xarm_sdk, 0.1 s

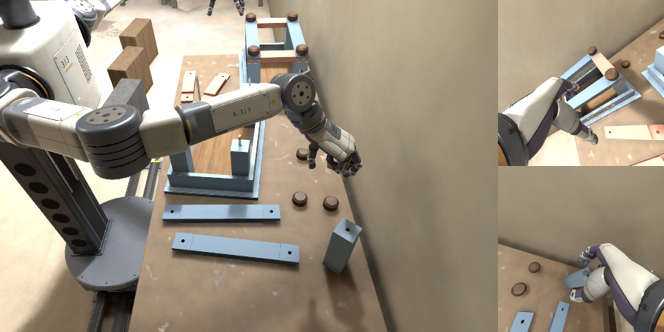R 756 -286 265, -1 0 -100, 96 -27 -1, 62, tips 15 8 124, 24 85 126, 6 85 126, -10 40 66, -22 39 59. L 510 460 313, 0 0 -100, -100 0 0, 96, tips 15 12 123, 21 -106 124, 4 -106 125, -13 -107 122, -28 -104 102. Camera 560 -798 821, 2 68 -73, 100 -3 -1
right.set_servo_cartesian([755.9, -286.5, 264.6, -179.7, -0.1, 74.5])
right.set_gripper_position(547)
right.move_thumb(14.6, 8.3, 124.4)
right.move_index(23.9, 85.2, 125.5)
right.move_middle(6.4, 84.8, 125.8)
right.move_ring(-9.7, 40.4, 65.9)
right.move_little(-21.5, 39.3, 59.2)
left.set_servo_cartesian([509.8, 460.0, 313.0, -180.0, 0.0, -90.0])
left.set_gripper_position(850)
left.move_thumb(15.0, 12.0, 123.1)
left.move_index(21.1, -105.6, 124.2)
left.move_middle(4.0, -106.2, 125.3)
left.move_ring(-12.6, -106.9, 121.5)
left.move_little(-28.1, -104.4, 102.2)

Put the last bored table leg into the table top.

right.set_servo_cartesian([772.9, -330.0, 254.5, -179.9, 0.4, 65.0])
right.set_gripper_position(545)
right.move_thumb(14.7, 8.4, 124.4)
right.move_index(23.9, 86.0, 125.5)
right.move_middle(6.4, 85.2, 125.8)
right.move_ring(-9.7, 40.5, 65.8)
right.move_little(-21.3, 39.3, 58.9)
left.set_servo_cartesian([509.9, 460.2, 312.7, -180.0, 0.0, -90.0])
